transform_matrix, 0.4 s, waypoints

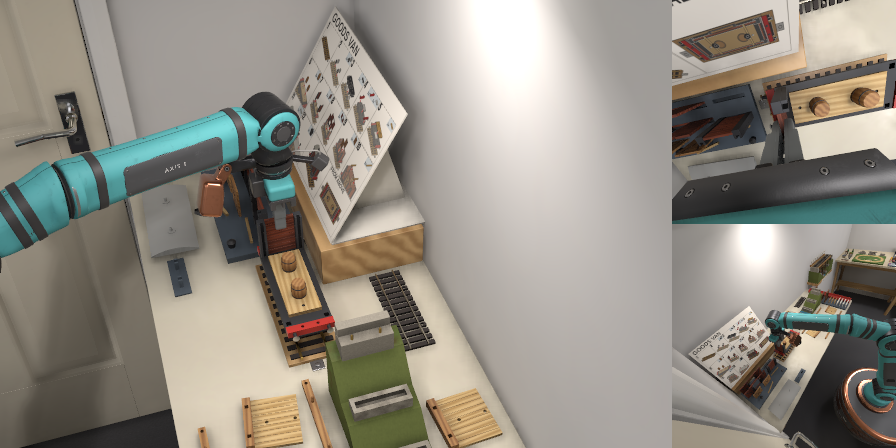R 835 82 146, 0 0 -100, -21 -98 0, 4. Base. Camera 353 -1095 1243, 34 67 -66, 87 -48 -4
matrix: 0.978 -0.211 -0.004 0.835 -0.211 -0.978 0.003 0.082 -0.004 -0.002 -1.000 0.146; gripper: 0.004
base: 0.000 0.000 0.000

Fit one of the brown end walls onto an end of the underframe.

matrix: 0.978 -0.211 -0.003 0.835 -0.211 -0.978 0.003 0.082 -0.004 -0.002 -1.000 0.146; gripper: 0.018
